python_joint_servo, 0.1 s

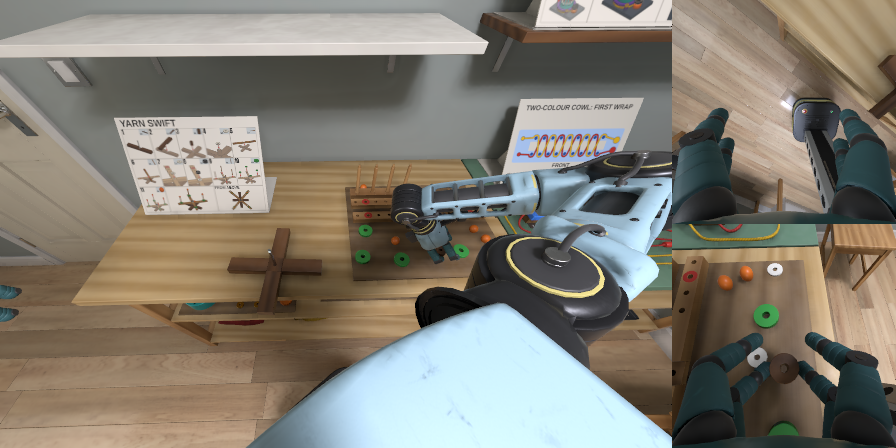R joints 77 98 -107 132 -121 105 75, 206 -479 72, -38 -52 -77, -80 59 0, 43, tips 19 -29 131, 19 30 131, -19 21 132, -19 -21 131. L joints 114 62 -98 98 -77 102 -54, 468 312 283, 0 0 -100, 0 -100 0, 112, tips 19 66 131, 19 -66 131, -19 -66 131, -19 66 131. Torso joints 689. Base. Head -37 51. Camera 114 -46 584, 51 -38 -77, -60 -80 0
right.servo_j([1.340, 1.719, -1.876, 2.307, -2.105, 1.836, 1.308])
right.gripper.move(0.043)
right.move_thumb(0.019, -0.029, 0.131)
right.move_index(0.019, 0.030, 0.131)
right.move_middle(-0.019, 0.021, 0.132)
right.move_ring(-0.019, -0.021, 0.131)
left.servo_j([1.987, 1.088, -1.704, 1.711, -1.345, 1.778, -0.937])
left.gripper.move(0.112)
left.move_thumb(0.019, 0.066, 0.131)
left.move_index(0.019, -0.066, 0.131)
left.move_middle(-0.019, -0.066, 0.131)
left.move_ring(-0.019, 0.066, 0.131)
torso.move(0.689)
base.move(0.000, 0.000, 0.000)
head.move(-0.639, 0.885)

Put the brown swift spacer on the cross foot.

right.servo_j([1.405, 1.804, -1.797, 2.405, -2.083, 1.883, 1.176])
right.move_index(0.019, 0.029, 0.131)
right.move_middle(-0.019, 0.011, 0.130)
right.move_ring(-0.019, -0.011, 0.129)
left.servo_j([1.990, 1.087, -1.702, 1.708, -1.343, 1.782, -0.937])
torso.move(0.687)
